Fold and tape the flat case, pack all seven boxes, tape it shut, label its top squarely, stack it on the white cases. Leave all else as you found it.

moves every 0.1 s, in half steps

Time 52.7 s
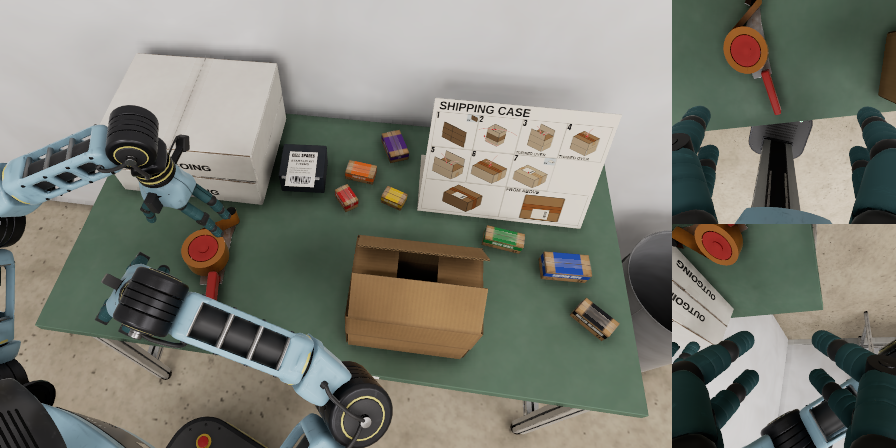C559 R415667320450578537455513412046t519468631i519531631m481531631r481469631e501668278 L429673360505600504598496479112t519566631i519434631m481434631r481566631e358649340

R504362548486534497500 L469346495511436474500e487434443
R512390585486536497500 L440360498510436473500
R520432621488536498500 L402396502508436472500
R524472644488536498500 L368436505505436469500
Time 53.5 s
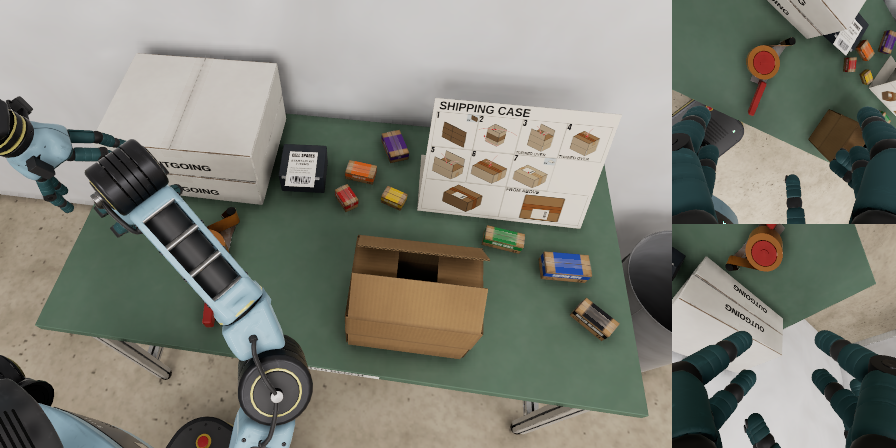C559 R420655353467586540425502434048t519468631i519532631m481532631r481468631e478653283 L397649362529593524581463545112t519566631i519434631m481434631r481566631e327647331

R510656523495538497500 L422622497494440465500
R505662507494538499500 L459642496492442464500
R501666498494536499500 L483638493493450467500
R500666496492536498500 L495616493493460471500
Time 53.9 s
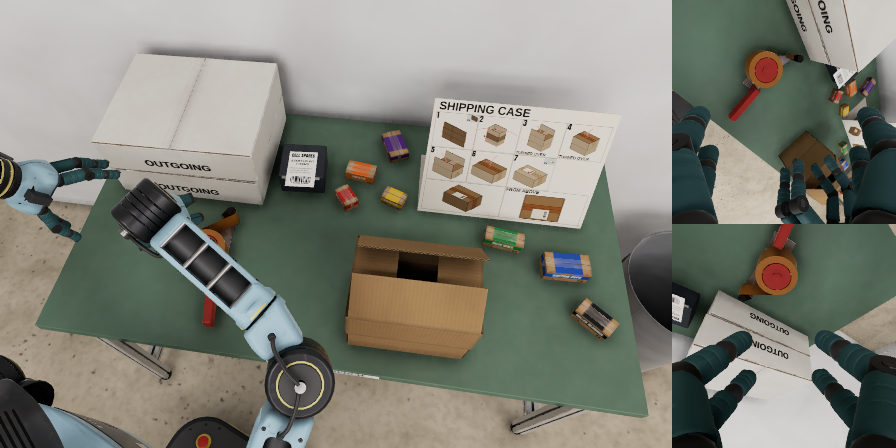C559 R421681357477587543412501452048t519468631i519532631m481532631r481468631e486663285 L387669362538587532553451569112t519566631i519434631m481434631r481566631e308667328

R498666495492536498500 L499576493494476481500
R500664496494536499500 L501540494496488491500
R500664496494536499500
R501664494496538500500
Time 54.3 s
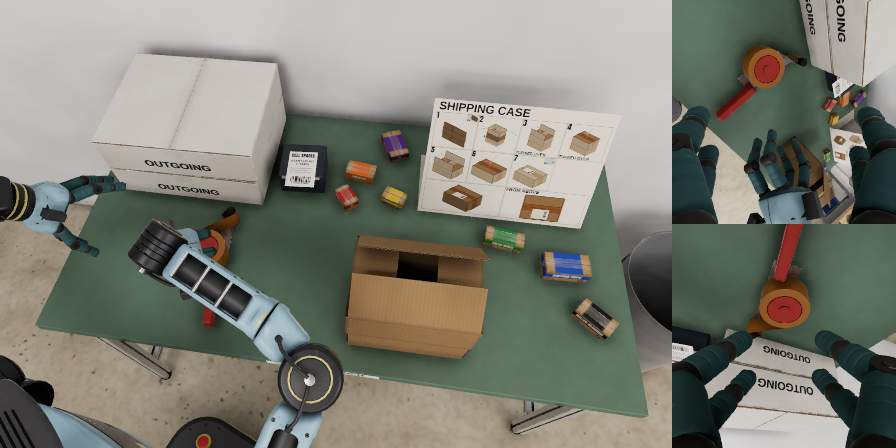C559 R421708357487589543404500471048t519468631i519532631m481532631r481468631e489672287 L387679362541584534541449575112t519566631i519434631m481434631r481566631e303675327

R499664493496538500500
R498654495498536499500 L499498497
R498610495498524499500
R500560496500514500500
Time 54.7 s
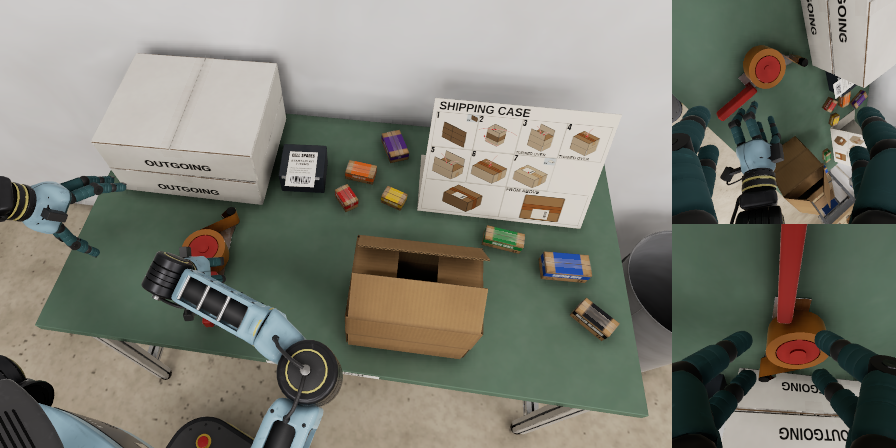C559 R421733356496590543400500490048t519468631i519532631m481532631r481468631e487681290 L387679362541585534541449576112t519566631i519434631m481434631r481566631e303675327

hold
hold
hold
hold
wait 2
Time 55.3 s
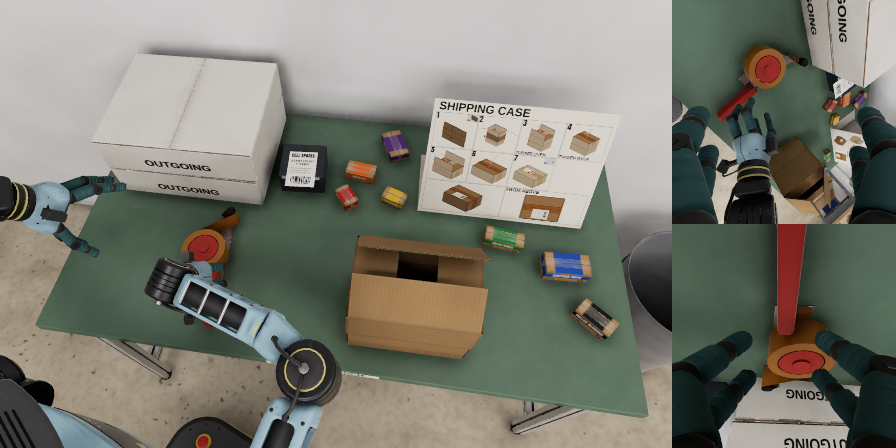C559 R421736356497590544400500493048t519468631i519532631m481532631r481468631e487682290 L387679362541585534542449576112t519566631i519434631m481434631r481566631e303675327

hold
R504498497 L503498499
hold
hold
R501498498
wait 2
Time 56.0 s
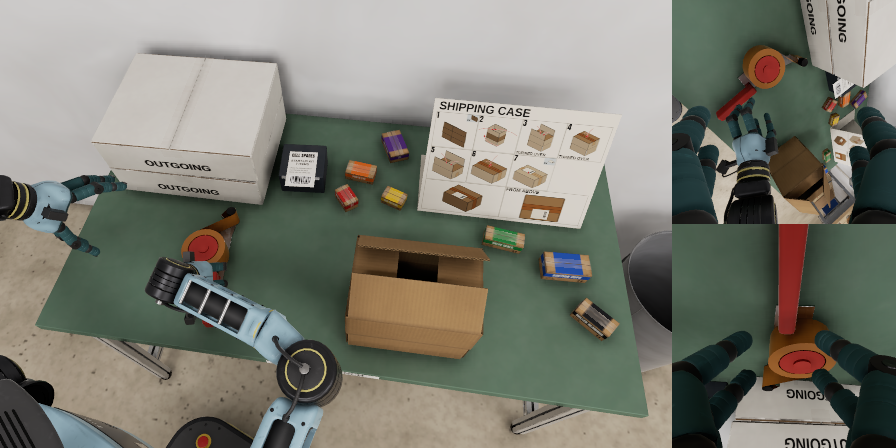C559 R422736356497590544400500493048t519468631i519532631m481532631r481468631e487682290 L387679362541585534542449576112t519566631i519434631m481434631r481566631e303674327

R496538512500504500500
R492574523500506500500
R491592525500506500500
R493584517
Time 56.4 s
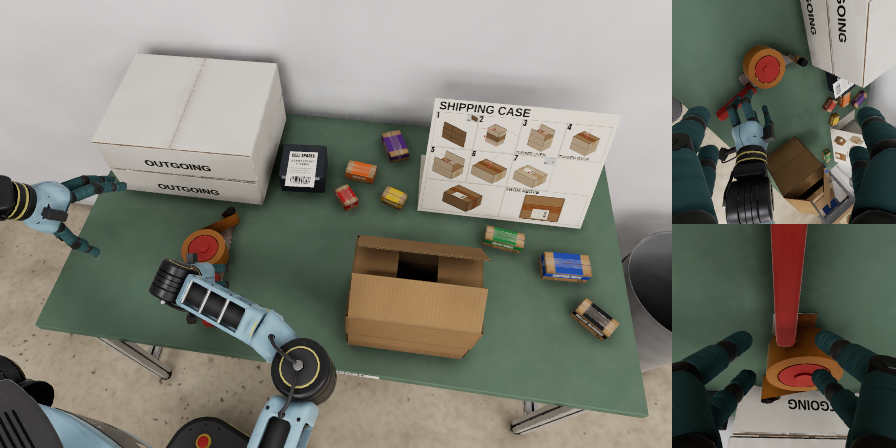C559 R421744359498590543400500495048t519468631i519532631m481532631r481468631e484687292 L387679362541585534542449576112t519566631i519434631m481434631r481566631e303674327

R497572505
R500562500502502501500
R501542498
hold
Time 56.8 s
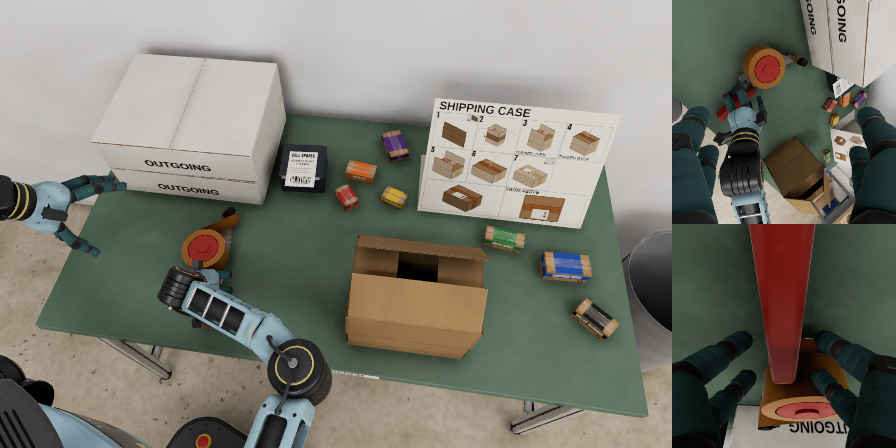C559 R420755360498590543400500497048t519468631i519532631m481532631r481468631e483692292 L387679362541585534542449576112t519566631i519434631m481434631r481566631e303674327

R501508498
hold
hold
Rt500505500i500495500m500495500r500505500
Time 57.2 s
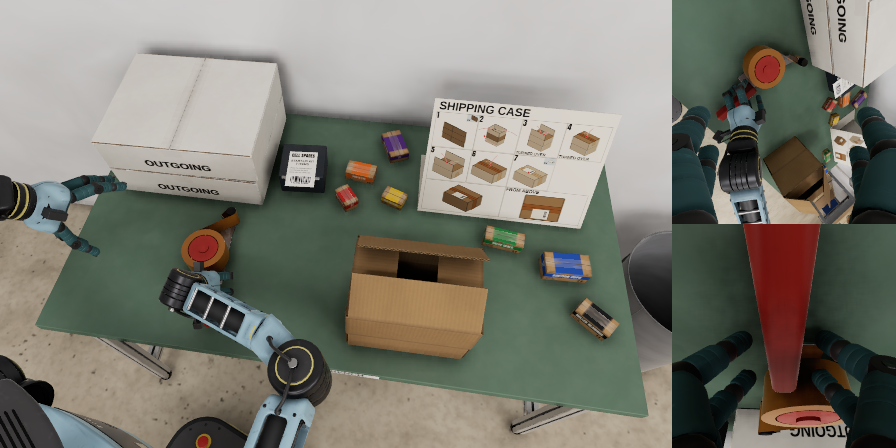C559 R420756360498590544400500497048t519468631i519532631m481532631r481468631e482693292 L387679362541585534542449576112t519566631i519434631m481434631r481566631e303674327

hold
Rt500505500i500495500m500495500r500505500
Rt500505500i500495500m500494500r500505500
Rt500505500i500495500m500494500r500505500
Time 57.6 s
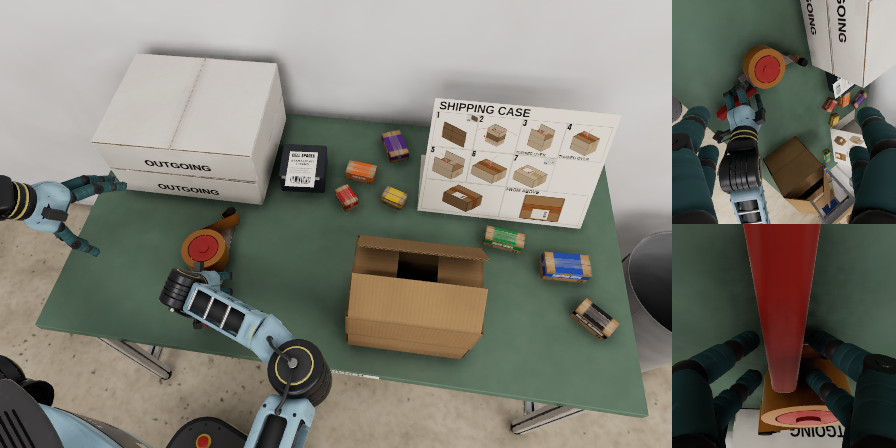C559 R420756360498590544400500497036t519474631i519526631m481526631r481473631e483693292 L387679362541585534542449576112t519566631i519434631m481434631r481566631e303674327

Rt500505500i500495500m500494500r500505500
Rt500505500i500495500m500494500r500505500
Rt500505500i500495500m500494500r500505500
Rt500505500i500495500m500494500r500505500
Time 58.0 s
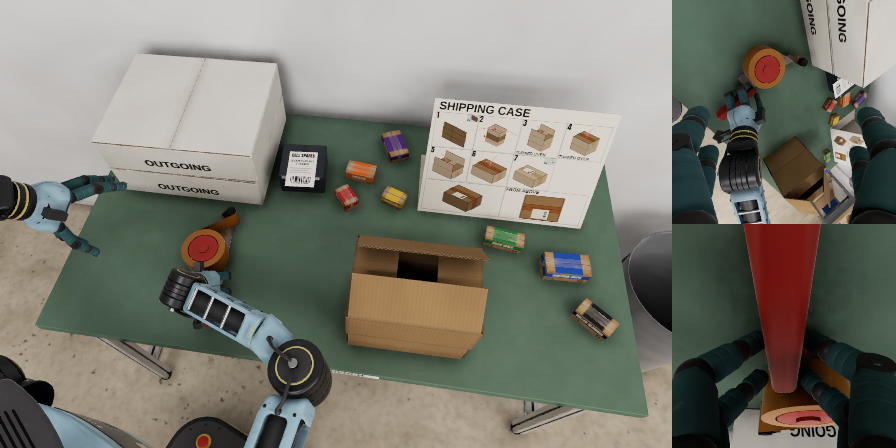C559 R420756360498590544400500497024t519480631i519521631m481519631r481479631e483693292 L387679362541585534542449576112t519566631i519434631m481434631r481566631e303674327

Rt500505500i500495500m500494500r500505500
Rt500505500i500495500m500497500r500505500
Rt500499500i500495500m500499499r500505500
Rt500505498i500492497m500490496r500508497
Rt500516493i500477489m500474487r500523489
Rt500526487i500464478m500462477r500535478
Rt500527485i500462475m500460473r500538475
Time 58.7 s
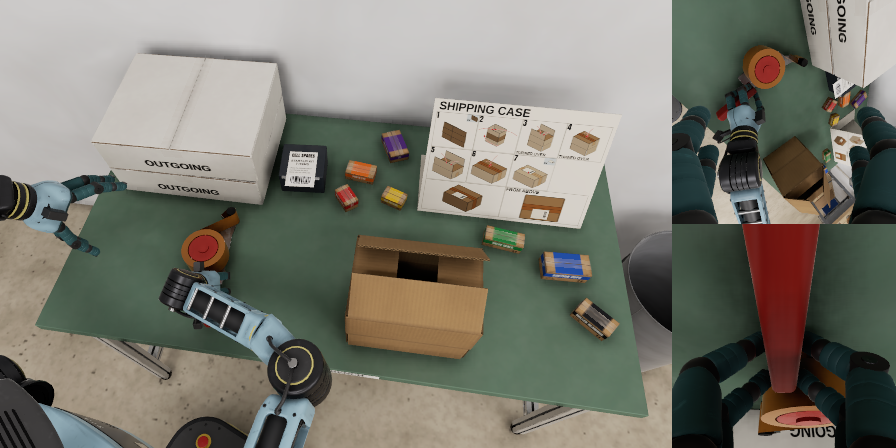C559 R420756360498590544400500497015t519484630i519516631m481516631r481484630e482693292 L387679362541585534542449576112t519566631i519434631m481434631r481566631e303674327

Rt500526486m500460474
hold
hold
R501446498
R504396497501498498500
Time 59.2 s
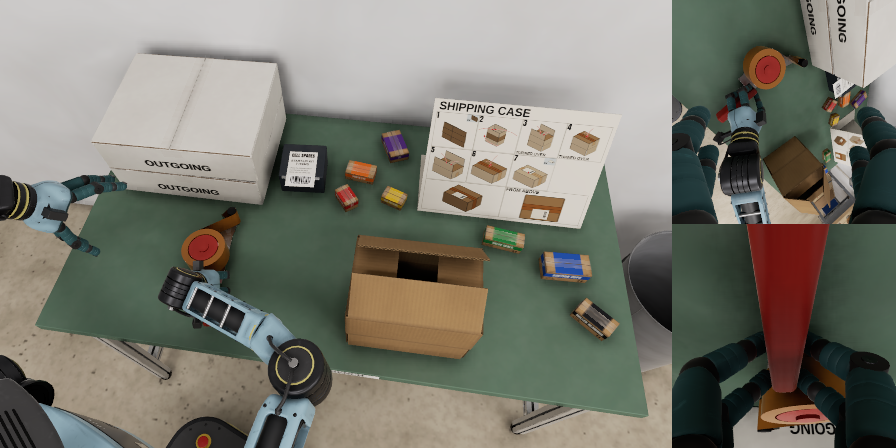C559 R420753360498590543400500497015t519485630i519516631m481516631r481484630e483692292 L387679362541585534542449576112t519566631i519434631m481434631r481566631e303674327

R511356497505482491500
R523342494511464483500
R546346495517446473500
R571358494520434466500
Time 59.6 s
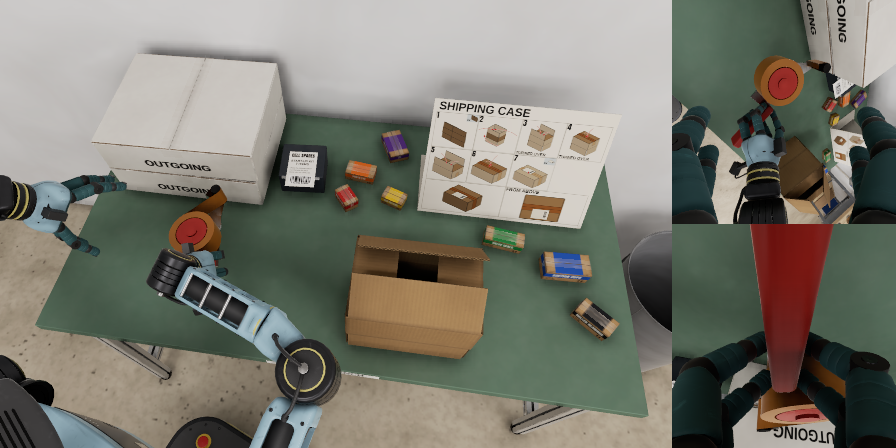C559 R425729360498588547403511477015t519485630i519516631m481516631r481484630e487681290 L387679362541584534541449576112t519566631i519434631m481434631r481566631e303674327

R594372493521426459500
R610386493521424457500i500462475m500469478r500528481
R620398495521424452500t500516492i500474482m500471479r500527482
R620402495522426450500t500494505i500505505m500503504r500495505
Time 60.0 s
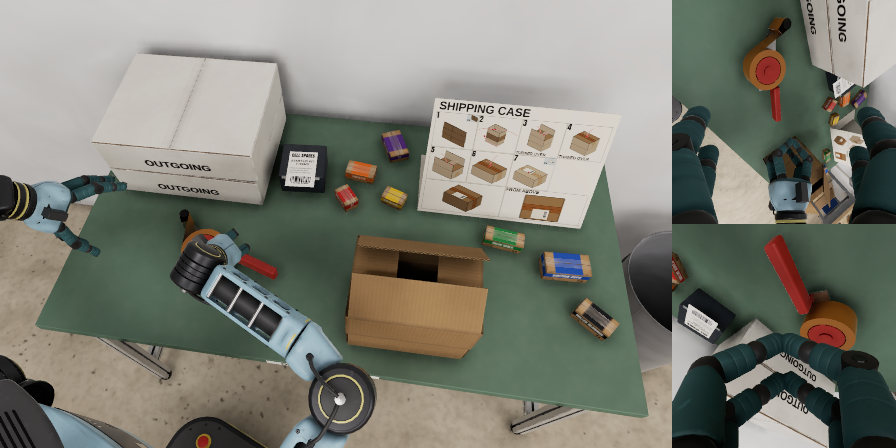C559 R442711360497582557426536443000t519494626i519504626m481505627r481495627e500673280 L387679362541584534542449576112t519566631i519434631m481434631r481566631e303674327

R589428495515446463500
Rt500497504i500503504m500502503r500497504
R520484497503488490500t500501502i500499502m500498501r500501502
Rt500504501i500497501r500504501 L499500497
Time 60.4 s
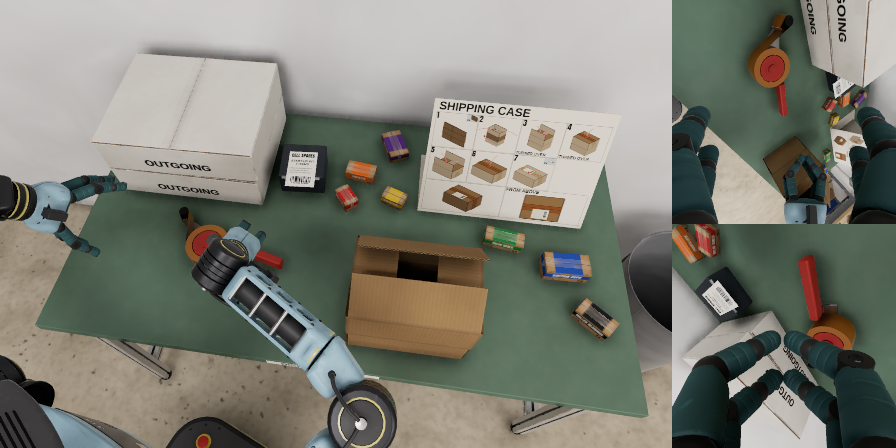C559 R451704360496580560443548433000t519491631i519507631m481507631r481491631e507670274 L387679362541585534541449576112t519566631i519434631m481434631r481566631e303675327

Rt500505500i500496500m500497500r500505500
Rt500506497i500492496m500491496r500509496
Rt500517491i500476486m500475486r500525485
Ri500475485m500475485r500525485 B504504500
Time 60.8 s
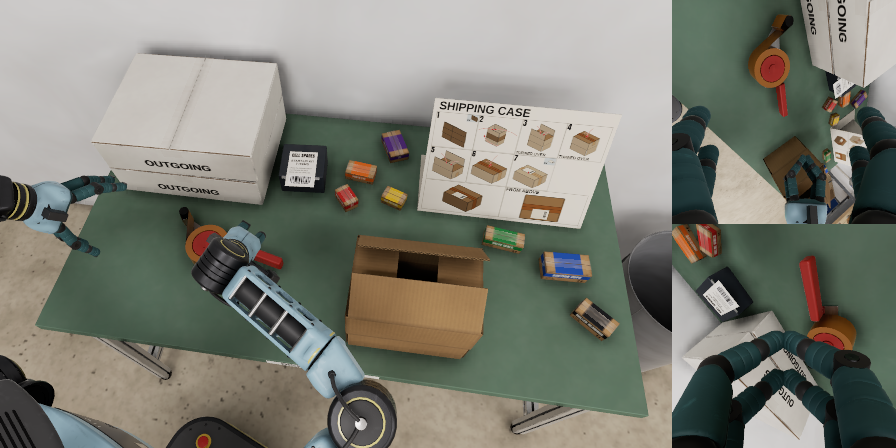C559 R451704360496580560444548433000t519494630i519505631m481505631r481494631e507670273 L387679362541585534542449576112t519566631i519434631m481434631r481566631e303675327

Rt500509496i500485493m500485493r500515493 B513513501
Rt500502499i500496498m500495498r500505498 B520520502
Rt500501499m500496498r500504498 B520520502
Ri500496498 B513513501
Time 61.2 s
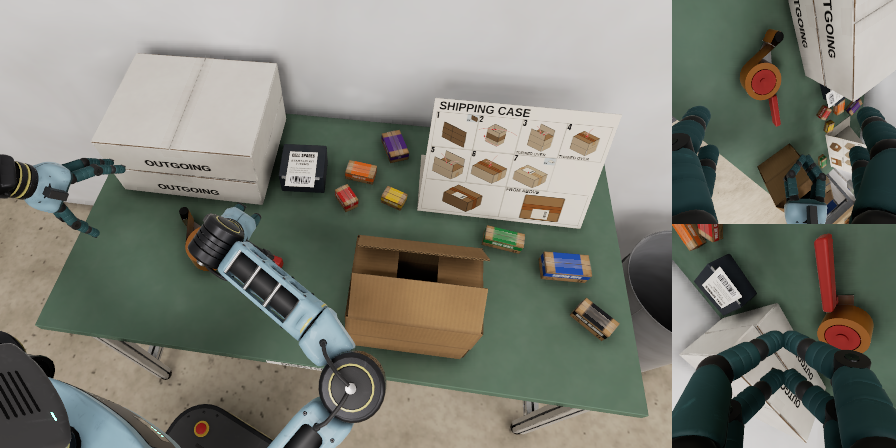C559 R447705372496580559444548432000t519493631i519506631m481506631r481493632e504670283 L383680374541585534541450576112t519566631i519434631m481434631r481566631e300675336

Ri500496498
hold
hold
Rt500502499r500504497
